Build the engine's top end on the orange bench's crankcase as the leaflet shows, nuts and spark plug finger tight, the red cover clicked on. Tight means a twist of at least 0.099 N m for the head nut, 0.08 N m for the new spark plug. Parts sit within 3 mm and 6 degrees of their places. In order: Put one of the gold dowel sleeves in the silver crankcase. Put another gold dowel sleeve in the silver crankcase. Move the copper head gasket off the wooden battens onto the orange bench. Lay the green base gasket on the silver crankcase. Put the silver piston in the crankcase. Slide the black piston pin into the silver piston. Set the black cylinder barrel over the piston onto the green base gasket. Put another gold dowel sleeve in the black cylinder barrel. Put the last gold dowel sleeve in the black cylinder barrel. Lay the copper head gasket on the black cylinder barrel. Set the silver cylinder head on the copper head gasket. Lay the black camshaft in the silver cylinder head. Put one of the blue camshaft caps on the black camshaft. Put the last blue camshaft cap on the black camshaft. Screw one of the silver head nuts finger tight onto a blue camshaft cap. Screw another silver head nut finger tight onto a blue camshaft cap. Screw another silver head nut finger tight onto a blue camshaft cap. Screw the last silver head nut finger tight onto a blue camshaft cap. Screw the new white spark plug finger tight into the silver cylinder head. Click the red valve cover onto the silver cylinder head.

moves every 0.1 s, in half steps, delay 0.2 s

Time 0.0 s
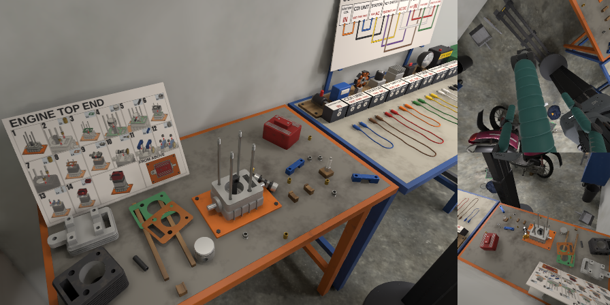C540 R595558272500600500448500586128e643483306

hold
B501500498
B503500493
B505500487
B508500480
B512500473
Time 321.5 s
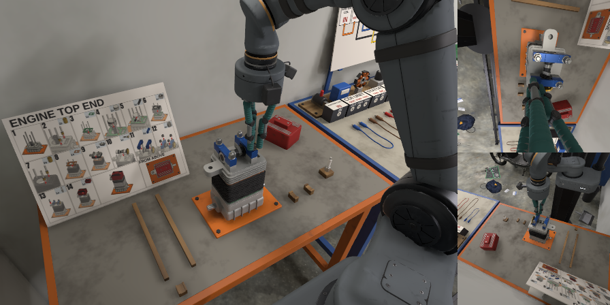C540 R519609390501600500404501528012e552516346

R498500499500614500500
R498500499502614501500
R498500499502614501500e502506501
R498500499502614501500
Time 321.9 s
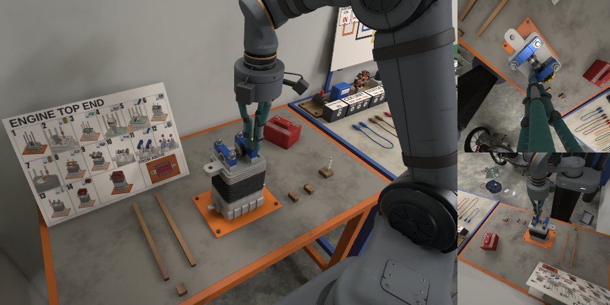C540 R519609390502600500457501590012e552516346

R498500499502614501500
R498500499500614500500
R498500499500614500500
R498500499502614501500
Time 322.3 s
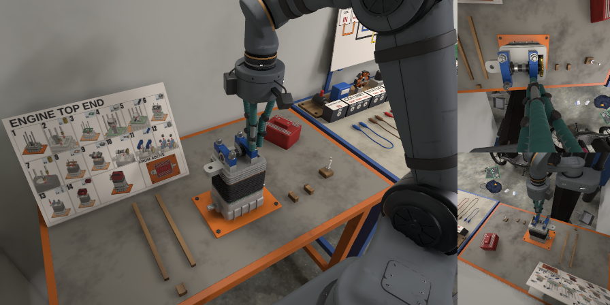C540 R519609390501600500540500592012e552516346

R498500499502614501500
R498500499503612499500e503506497
R498500499503612499500
R498500499502614501500
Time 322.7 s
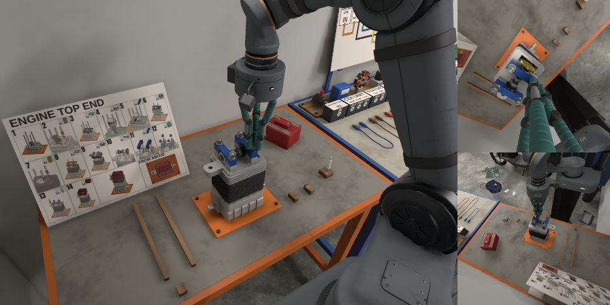C540 R519609390501600499595500531012e552516346

R498500499502614501500
R498500499502614501500
R498500499502614501500
R498500499502614501500
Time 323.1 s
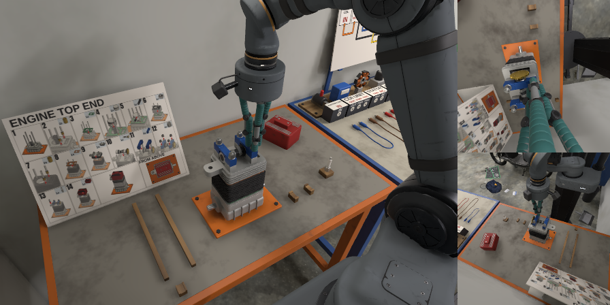C540 R519609390501600500591499458012e552517346

R498500499502614501500e503506499
R498500499502614501500
R498500499502614501500
R498500499501614498500
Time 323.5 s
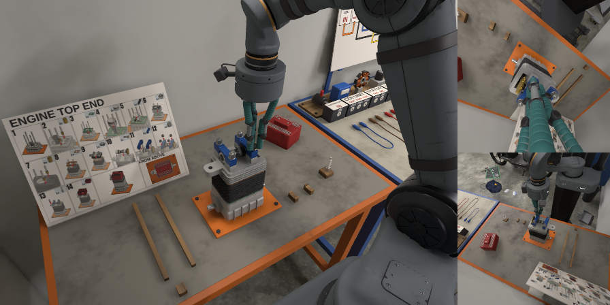C540 R519609390501600500518500402012e553517346

R498500499501614498500
R498500499502606501500
R498500499502566501500
R498500499500524500500
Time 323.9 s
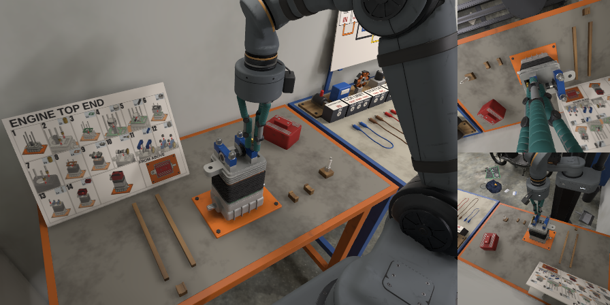C540 R519609390501600500438501422012e553517346

hold
hold
R498500499500498500514
R498500499500498500511
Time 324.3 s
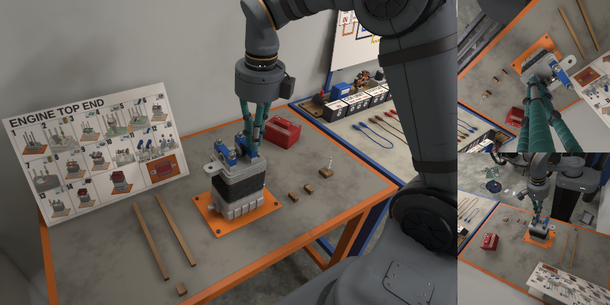C540 R519609390501600501418501443012e553517345

hold
hold
R501500503498474499500
R500500500498428499500
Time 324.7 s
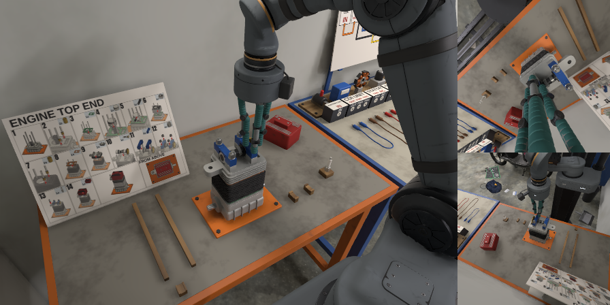C540 R519609390501600501418501443023e553517345

R500500500500396500500e500502500
R500500500500384500500
R500500500500382500500
R500500500498384499500
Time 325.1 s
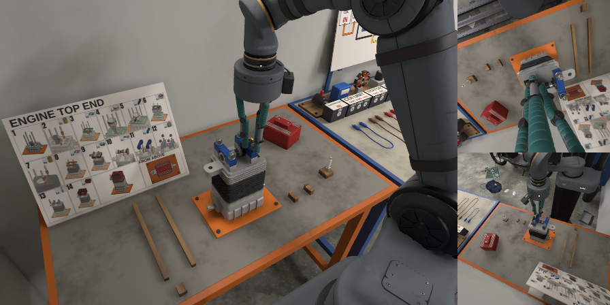C540 R519609390501600500451501413023e553517346

R500500500498384499500
R500500500500384500500
R500500500500384500500
R500500500498382499500e503504499
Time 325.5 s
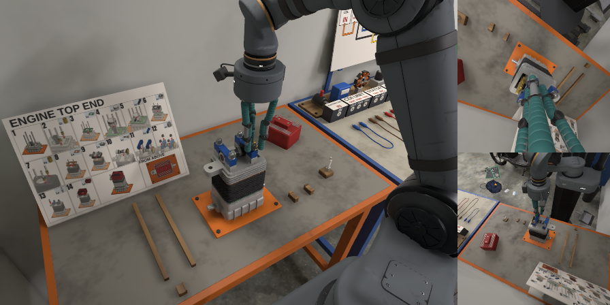C540 R519609390501600500536500407023e552516346

R500500500498382499500
R502500501498384499500
R500500500500384500500
R498500499500384500500
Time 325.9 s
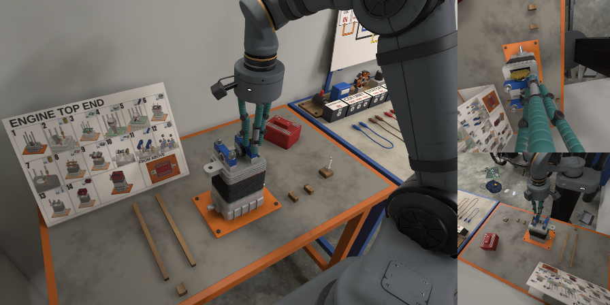C540 R519609390501600501595500468023e553517345

R500500500498384499500
R502500501498382499500
R500500500498382499500
R500500500500384500500
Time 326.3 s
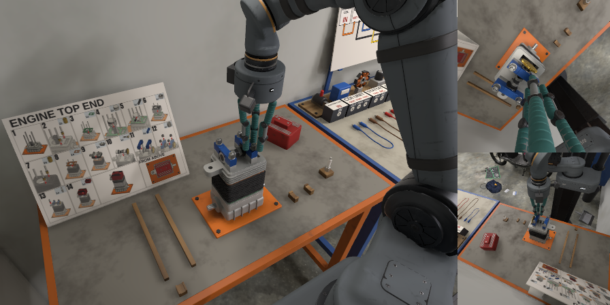C540 R519609390500600501586499551023e553516345

R500500500500384500500
R500500500499384497500e499508502
R500500500499384497500
R500500500498384499500
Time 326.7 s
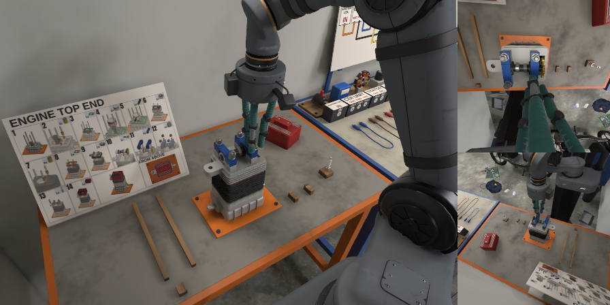C540 R519609390500600501515499599023e553515345

R500500500500382500500
R500502500500382500500
R500500500498410499500
R500500500498456499500
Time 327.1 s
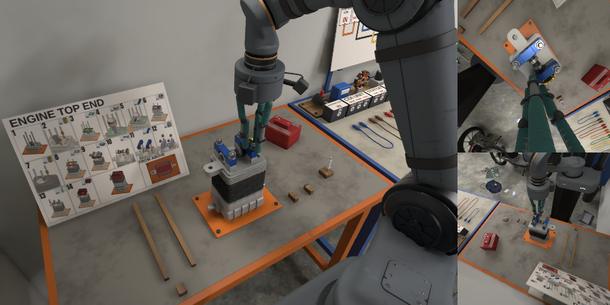C540 R519609390500600500434500575023e552516346

hold
R500500500
hold
R500500500502500501477
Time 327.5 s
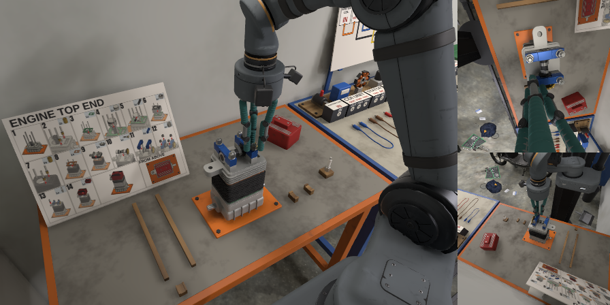C540 R519609390501600500409501542023e552516346

R500500500
hold
hold
hold
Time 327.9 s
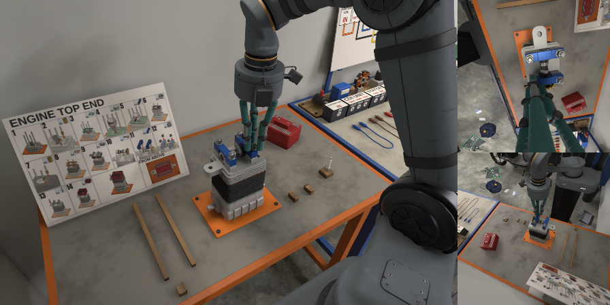C540 R519609390500600500409500542015e552516346

hold
hold
hold
hold
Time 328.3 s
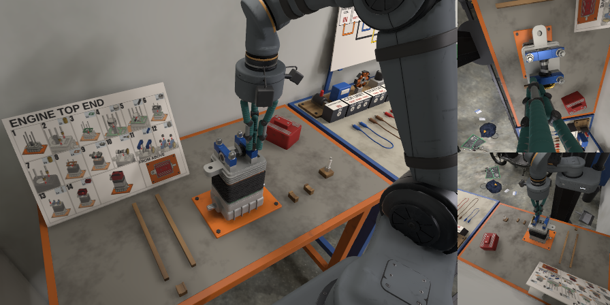C540 R519609390501600500409500542012e552516346

hold
R498500499500548500500
R498500499500598500500
R498500499500616500500
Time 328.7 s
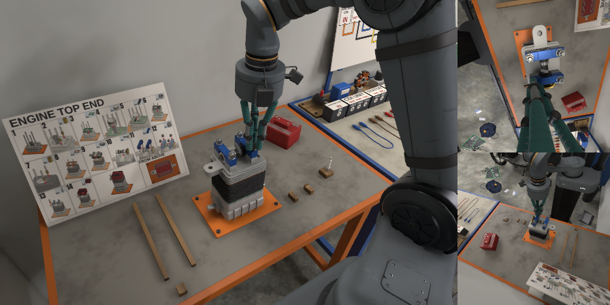C540 R519609390501600500409500542012e552516346

R498500499500616500500e502506501
R498500499499616502500
R498500499501618503500
R498500499502618501500
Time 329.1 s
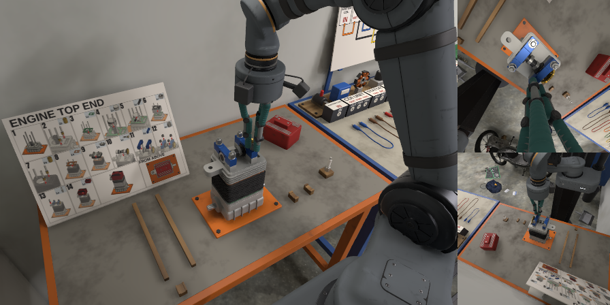C540 R519609390501600500466500594012e552516346

R496500500500616500500
R497500501499616502500
R497500501501616503500
R497500501502616501500e503504497
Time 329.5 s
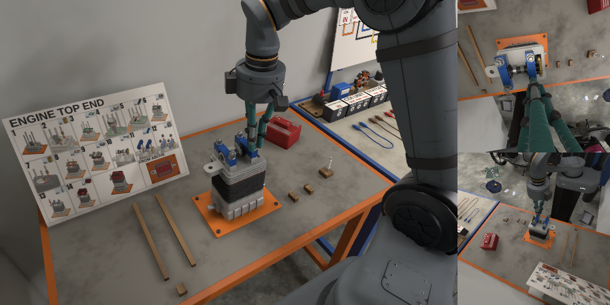C540 R519609390500600500550499586012e552516346

R497500501502616501500
R497500501502616501500
R497500501502618501500
R497500501502618501500
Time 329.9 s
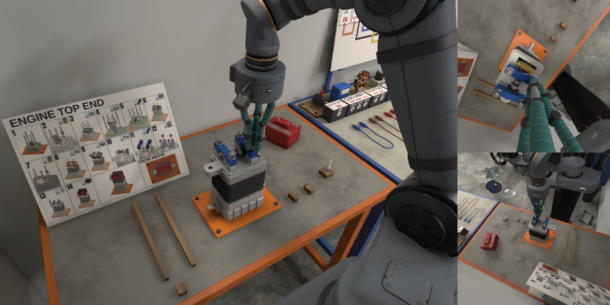C540 R519609390500600501598499518012e553516346

R497500501502616501500
R497500501502616501500e503506497
R497500501502618501500
R498500499502616501500
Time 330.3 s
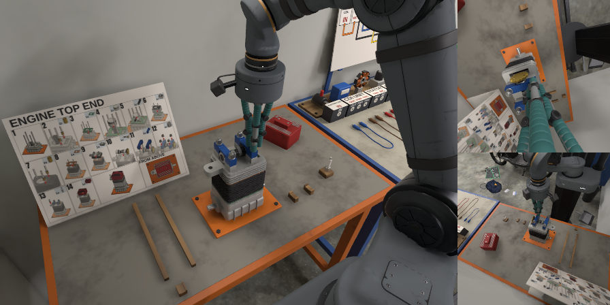C540 R519609390501600500577500436012e552516346

R497500501502616501500
R497500501502616501500
R497500501502618501500
R498500499502618501500e503508499
